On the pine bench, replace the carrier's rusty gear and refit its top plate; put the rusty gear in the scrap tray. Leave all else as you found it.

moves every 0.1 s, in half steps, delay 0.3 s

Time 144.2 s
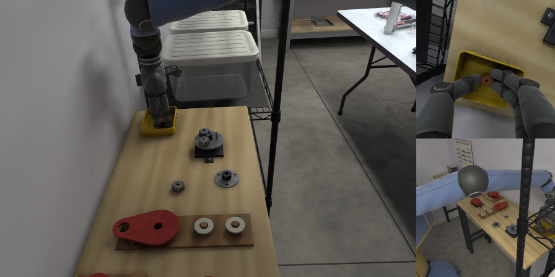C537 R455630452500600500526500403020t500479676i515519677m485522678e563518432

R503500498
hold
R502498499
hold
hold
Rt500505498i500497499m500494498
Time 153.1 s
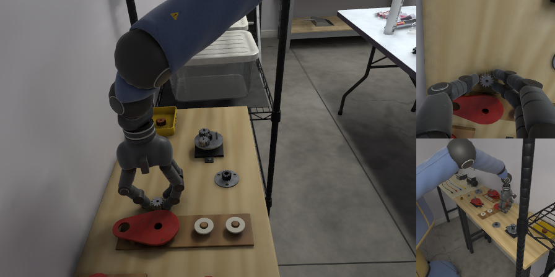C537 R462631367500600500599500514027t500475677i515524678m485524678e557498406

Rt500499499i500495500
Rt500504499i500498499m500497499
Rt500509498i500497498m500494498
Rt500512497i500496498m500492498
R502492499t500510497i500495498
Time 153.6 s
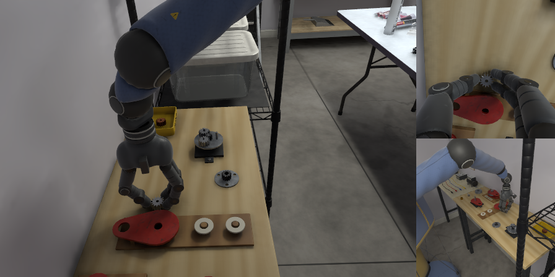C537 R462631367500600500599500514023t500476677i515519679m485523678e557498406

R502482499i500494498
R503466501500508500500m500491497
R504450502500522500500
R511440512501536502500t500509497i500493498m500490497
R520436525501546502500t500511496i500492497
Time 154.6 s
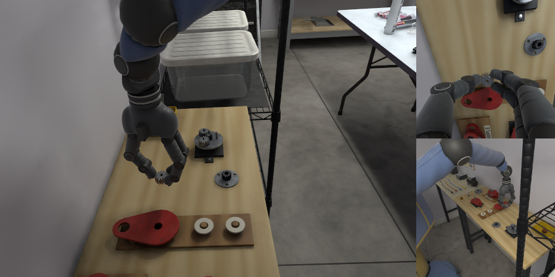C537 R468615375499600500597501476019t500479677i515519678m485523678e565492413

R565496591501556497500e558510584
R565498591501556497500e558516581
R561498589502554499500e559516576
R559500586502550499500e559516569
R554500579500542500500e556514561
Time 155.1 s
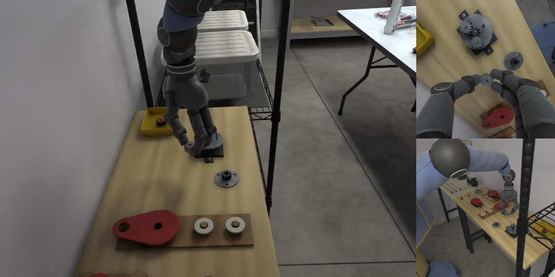C537 R484613398500600500572500431019t500479677i515519678m485523678e580492436

R546504563501538497500e544514547
R529508538501534497500
R511510516502524499500
hold
R502498499
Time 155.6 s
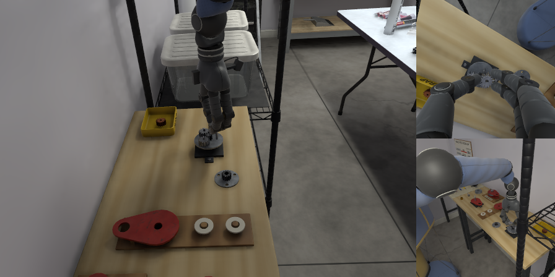C537 R498614419500600500538500408019t500479677i515519678m485523678e596495454

R502496496500500500500
hold
hold
hold
hold
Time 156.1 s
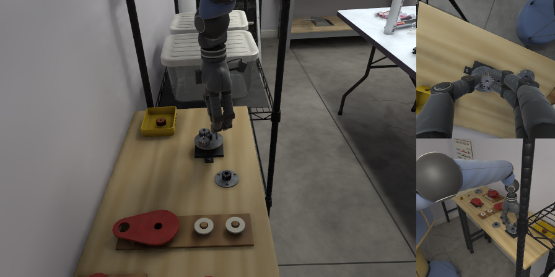C537 R499615420500600500531500405019t500479677i515519678m485523678e598497456

hold
hold
R499496496
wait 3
R500504500500498500500
R500508500500496500500
R500512500
R501510497
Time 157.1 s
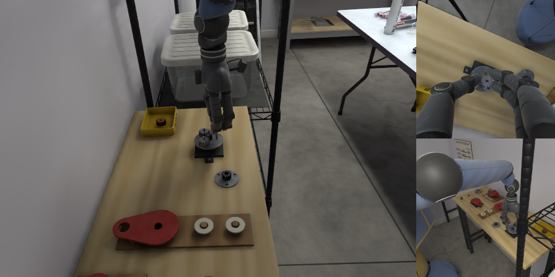C537 R499615420500600500531500405019t500479677i515519678m485523678e598497456

R501512497
R499514496
R501518497
R501518497
R501518497
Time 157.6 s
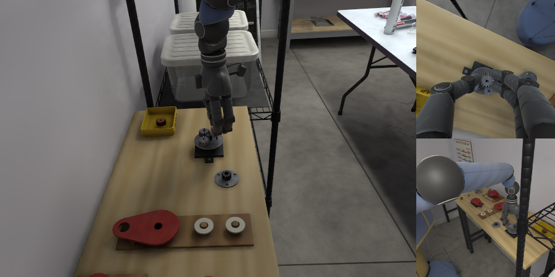C537 R499619421500600500532500405019t500479677i515519678m485523678e597499457

R501514497
R501506497
hold
hold
R501500497t500509497i500494499m500492498
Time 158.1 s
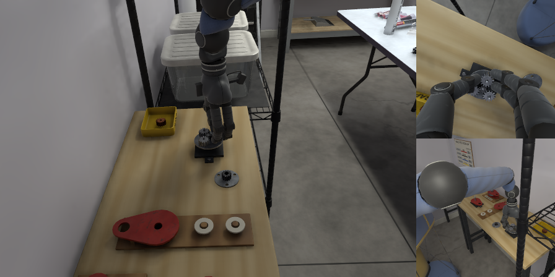C537 R499624420500600500532500405019t500479677i515519678m485523678e596502458

Rt500503499i500498499m500497499
Rt500499500i500501500m500501500
Rt500498500i500502500m500502500
Rt500497500i500503500m500503500
Rt500496500i500504500m500504500
Rt500496500
Rt500496500m500503500
R501496497
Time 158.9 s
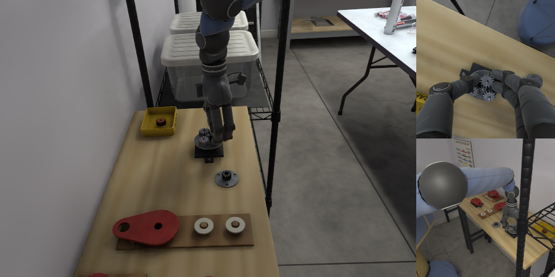C537 R499624420500600500532500405025t500477677i515522678m485526678e596503458

R501490497t500498500m500502500
R501480497i500501500m500500499
R501468497m500497500e503480491
R500458493500502500500i500501500e504476488
R503458476502512499500i500501500
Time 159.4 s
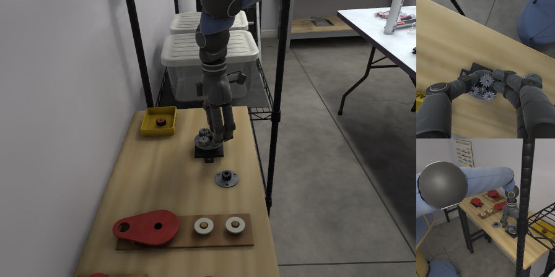C537 R499623420500600500532500405032t500472676i515524678m485529678e596502458

R507464454502522499500
R512478429500526500500
R515490412500526500500
R515498402500526500500
R515502402500528500500e472490470
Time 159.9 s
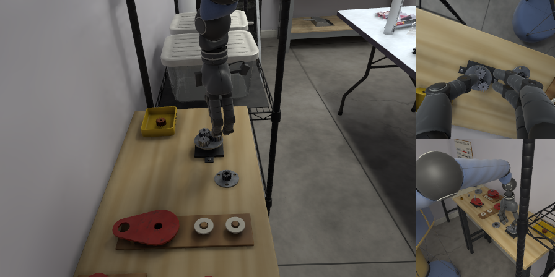C537 R500614414500600500522500402031t500472676i515526678m485526678e597497455

R514514418500528500500e473480465
R512522433500526500500e474496476
R509528460499520498500e479520495
R503526483497514499500e486526505
R499516496
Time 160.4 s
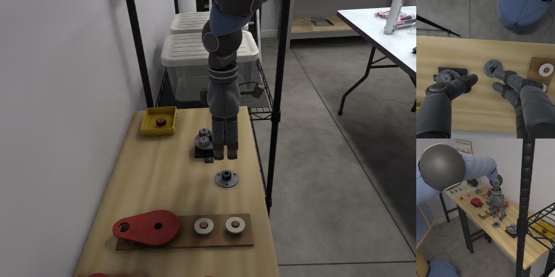C537 R503616391500600501497501400031t500472676i515526678m485526678e591495449

R501504497500502500500
hold
R501496497
hold
hold
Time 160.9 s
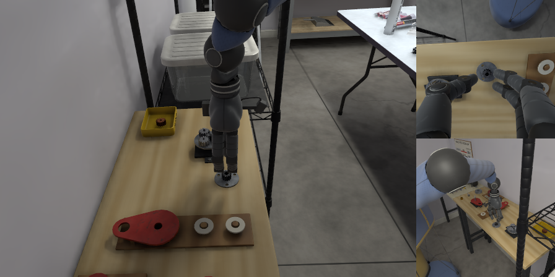C537 R504621388500600500488500401031t500472676i515526678m485526678e587498448

hold
hold
R498508497500488500500
R498520497500480500500
R498534497500484500500
R498540497
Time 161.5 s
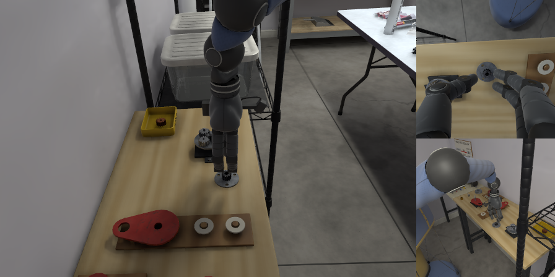C537 R504620388500600500488500401031t500472676i515526678m485526678e588498448

R498534497
R499524498
R501512497
hold
hold
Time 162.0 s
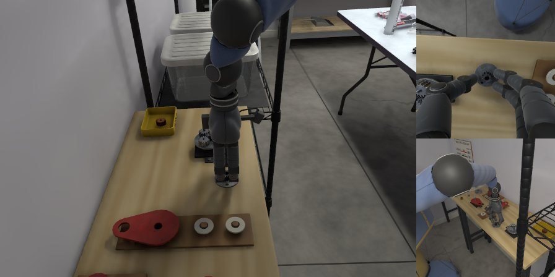C537 R503629388500600500498500400031t500472676i515526678m485526678e585502448

hold
Rt500505500i500495500m500495500
hold
Ri500495500m500495500
Rt500505500i500495500m500495500
Rt500505500i500495500m500495500
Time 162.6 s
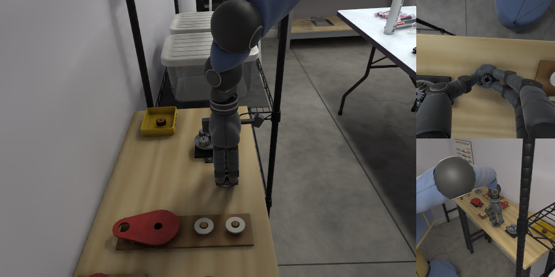C537 R503631388500600500498500400027t500474676i515524678m485524678e584504449

Ri500495500m500495500
Rt500505500i500495500m500495500
Rt500502499i500498499m500498499
R501498497t500508497i500494498m500494498
Rt500513494i500490495m500491495
R501492497t500514494i500489496m500490496
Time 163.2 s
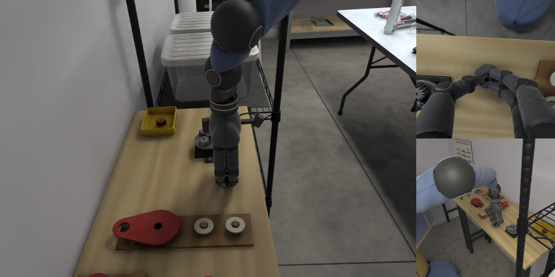C537 R503631388500600500498500400014t500481677i515517679m485517679e584504449

R501482497t500514494i500489496m500489496e505488497
R501470497500504500500
R501458497500508500500
R498442504500516500500
R493428515500524500500
R487434538500530500500e523476506
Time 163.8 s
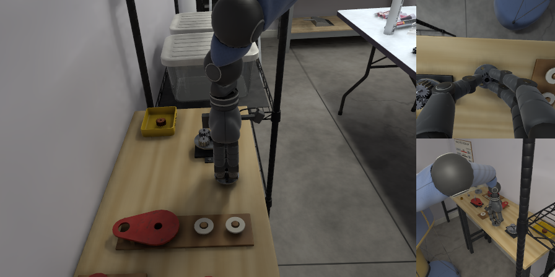C537 R504627387500600500496500400012t500482676i515516678m485516678e585501448

R478458566500532500500e521490512
R473482584500530500500e515506519
R470496591500528500500e511516519
R471498585502526499500
R475498573503522501500
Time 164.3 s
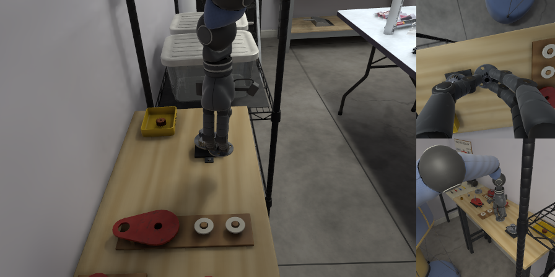C537 R500613398500600500473500404011t500482676i515516678m485516678e591495450

R481500557503518501500
R489506537501516502500
R494506519501510502500
hold
hold
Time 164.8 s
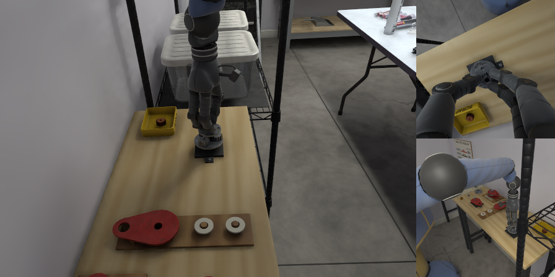C537 R494614418500600500453500411011t500482676i515516678m485516678e594499454

R499496496
hold
hold
hold
hold
R501502497500502500500
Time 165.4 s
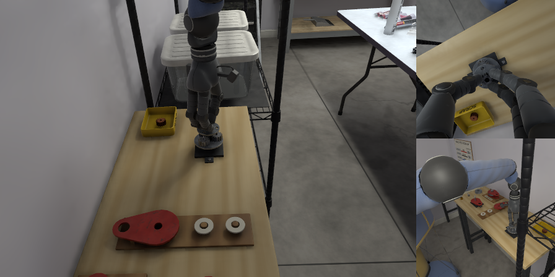C537 R493615420500600500451500413011t500482676i515516678m485516678e594500455

R501506497
R501508497
R501508497
R501508497
R501508497
R501508497
